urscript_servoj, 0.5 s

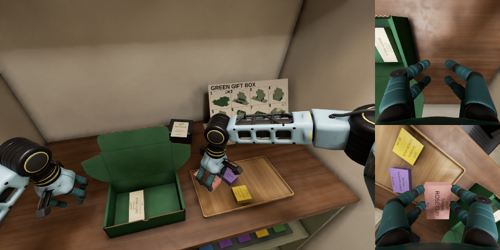R joints 98 43 -113 101 93 -72 -70, 476 -180 924, 0 0 -100, -59 81 0, 46, tips 18 -31 131, 19 32 131, -19 32 131, -19 -31 131. L joints 34 42 -28 109 50 -107 -55, 491 256 951, 17 0 -99, 0 100 0, 28, tips 19 22 131, 19 -22 131, -19 -22 131, -19 22 131. Torso joints 730. Base. Head -13 38. Camera 139 -19 1443, 77 -17 -61, -22 -98 0
servoj([1.7145, 0.7536, -1.9713, 1.7594, 1.6169, -1.2539, -1.2262]) # right
rq_move(149) # right
set_thumb([0.018, -0.031, 0.131]) # right
set_index([0.019, 0.032, 0.131]) # right
set_middle([-0.019, 0.032, 0.131]) # right
set_ring([-0.019, -0.031, 0.131]) # right
servoj([0.5993, 0.7312, -0.4971, 1.8999, 0.8678, -1.8627, -0.9543]) # left
rq_move(192) # left
set_thumb([0.019, 0.022, 0.131]) # left
set_index([0.019, -0.022, 0.131]) # left
set_middle([-0.019, -0.022, 0.131]) # left
set_ring([-0.019, 0.022, 0.131]) # left
set_torso([0.730])
set_base([0.000, 0.000, 0.0000])
set_head([-0.2204, 0.6586])

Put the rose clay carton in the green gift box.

servoj([1.7099, 0.6669, -1.9272, 1.7333, 1.6354, -1.2871, -1.5659]) # right
rq_move(183) # right
set_thumb([0.018, -0.020, 0.128]) # right
set_index([0.019, 0.014, 0.127]) # right
set_middle([-0.019, 0.014, 0.127]) # right
set_ring([-0.019, -0.014, 0.127]) # right
servoj([0.5967, 0.7318, -0.4975, 1.8986, 0.8666, -1.8594, -0.9554]) # left
set_index([0.019, -0.022, 0.132]) # left
set_middle([-0.019, -0.021, 0.131]) # left
set_torso([0.731])
set_base([0.000, 0.000, -0.0001])
